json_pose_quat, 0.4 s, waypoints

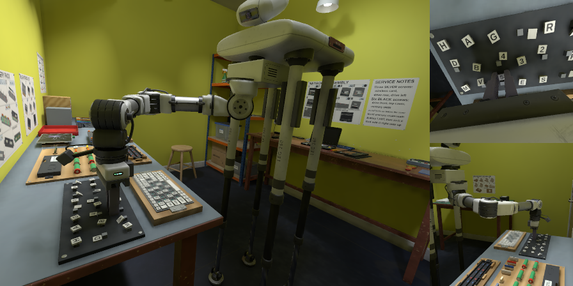R 733 122 14, 0 0 -100, 7 -100 0, 14. Base. Camera 803 602 284, -59 -78 -21, -81 59 8
{"arm": {"position": [0.733, 0.122, 0.014], "rotation": [0.002, -0.999, -0.034, -0.001], "gripper": 0.014}, "base": [0.000, 0.000, 0.000]}

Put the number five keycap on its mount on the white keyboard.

{"arm": {"position": [0.731, 0.121, 0.030], "rotation": [0.001, -1.000, -0.031, -0.001], "gripper": 0.009}}
